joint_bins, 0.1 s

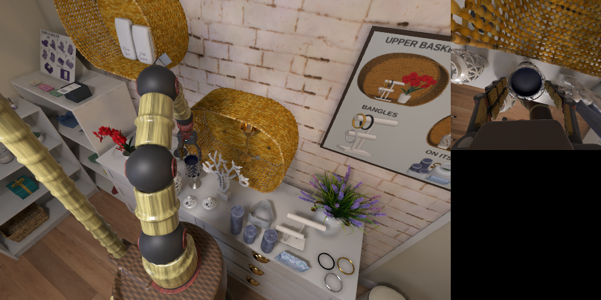R joints -30 21 30 90 0 37 14, 532 286 248, 1 0 -100, 27 -96 0, 88. Torso joints 386. Base. Camera -105 -262 1113, 63 33 -70, 46 -89 0

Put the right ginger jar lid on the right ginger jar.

128 127 127 128 128 130 128 170 128 128 128 128
